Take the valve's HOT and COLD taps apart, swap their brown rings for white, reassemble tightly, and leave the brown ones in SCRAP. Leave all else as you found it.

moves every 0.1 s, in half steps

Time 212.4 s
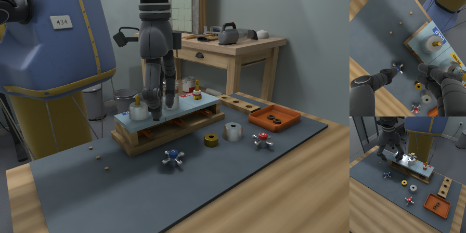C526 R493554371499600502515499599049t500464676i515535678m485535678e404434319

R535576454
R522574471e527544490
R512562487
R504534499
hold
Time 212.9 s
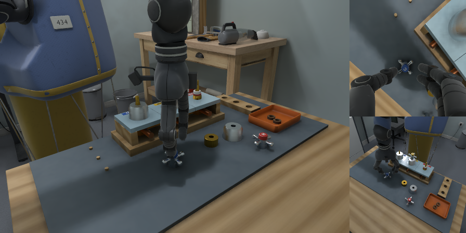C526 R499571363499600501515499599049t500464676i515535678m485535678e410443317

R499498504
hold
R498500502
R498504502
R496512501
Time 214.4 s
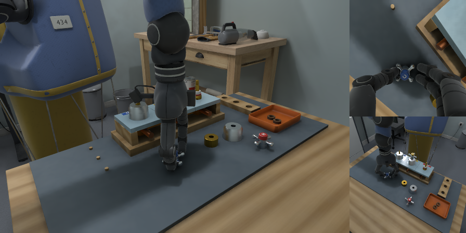C526 R499580363500600501515499599041t500468676i515531678m485531678e412449315

Rt500505500i500495500m500494500
Rt500505500i500495500m500494500
Ri500495500m500494500
Rt500499500i500495500m500494500
Rt500501500i500499500m500498499
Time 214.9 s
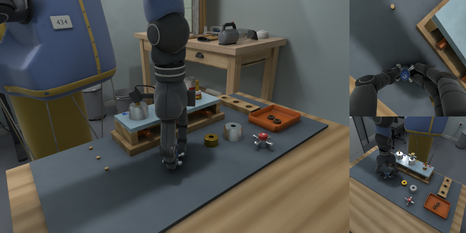C526 R499580363500600501515499599033t500470677i515526678m485525679e412449315

Rt500505498i500498499m500496498
Rt500511497i500496498m500495498
Rt500512497i500494498m500493498
hold
Ri500493498
Rt500509497m500492497
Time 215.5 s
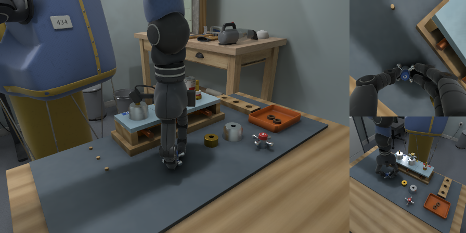C526 R499580363500600501515499599031t500473676i515526678m485525678e412449315

hold
R500492502
R499472504e495484505
R497446507e487468507
R488420519e477458509
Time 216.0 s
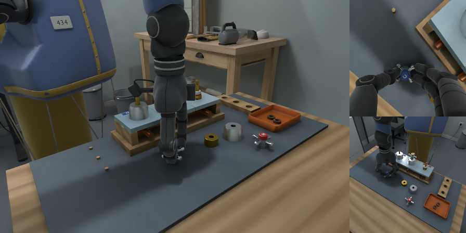C526 R498575363500600501515499599031t500473676i515526678m485525678e410445316

R479406533e471454508
R469406548e470454511
R461414557e472456510
R453426567e474462512
R449434574e478464511
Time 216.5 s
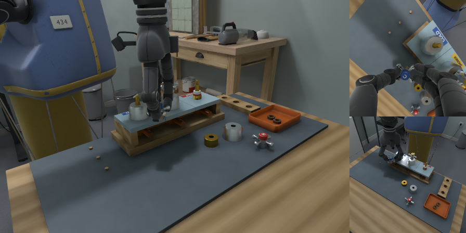C526 R490553375501600500515500599031t500472676i515526678m485525678e403432319

R445444579e482468512
R445454579e486472511
R453478567e495486507
R466496550e502498502
R482504529e502504500
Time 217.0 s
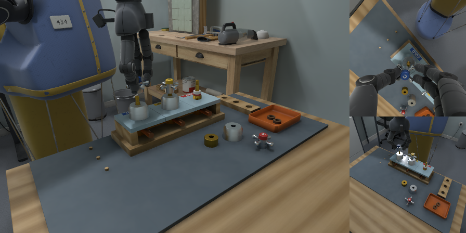C526 R477545392501600500515500599031t500473676i515526678m485525678e401425322

Re497506497
R499498504
hold
hold
R501504504
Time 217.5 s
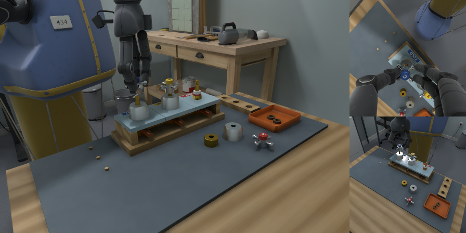C526 R476545393500600501515499599031t500473676i515526678m485525678e401426322

R501510504
R501514504
R499514504
R498516502
R498518502
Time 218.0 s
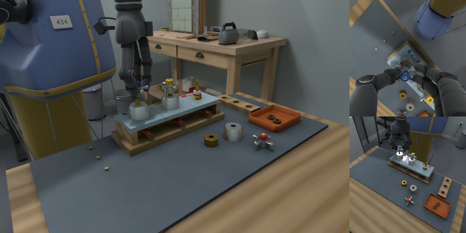C526 R476550393500600500515500599024t500476675i515524677m485521677e403428322

Rm500493499
R499504504t500504499i500496499m500496499
R499498504t500503500i500497500m500495499
Rm500494499
Rt500504500
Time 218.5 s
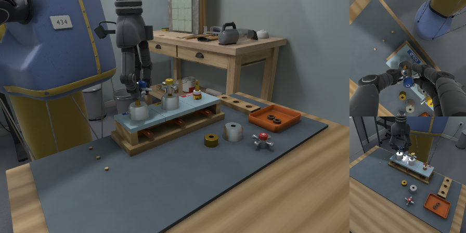C526 R476551393500600501515499599016t500480675i515518676m485519677e404429321

R498494502t500505499i500498500m500494499
R498488502i500498500m500493499
R498482502t500506498i500498500m500492498
R501478504i500497500
R501484504
